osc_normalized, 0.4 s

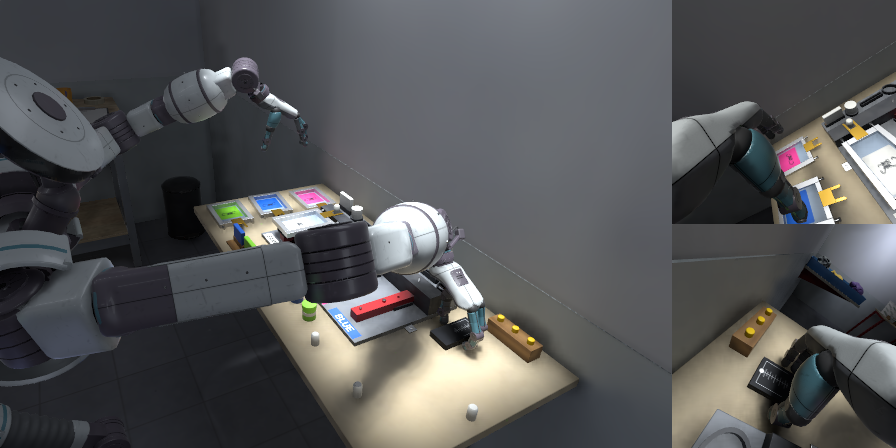R 915 -337 880, 1 0 -100, -1 -100 0, 71, tips 21 12 153, 30 104 155, 5 104 154. L 823 433 1124, 0 0 -100, -100 0 0, 119, tips 22 14 152, 30 -130 154, 6 -130 154. Base. Camera 189 -933 1616, 47 75 -46, 86 -51 4

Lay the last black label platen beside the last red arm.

[0.000, 0.000, 0.000, 0.000, 0.000, 0.000, 0.02, 0.000, 0.042, 0.000, 0.000, -0.044, 0.000, 0.000, -0.040, 0.000, 0.000, 0.000, 0.000, 0.000, 0.000, 0.000, -1.00, 0.000, 0.000, 0.000, 0.000, 0.000, 0.000, 0.000, 0.000, 0.000, 0.000, 0.000, 0.000]
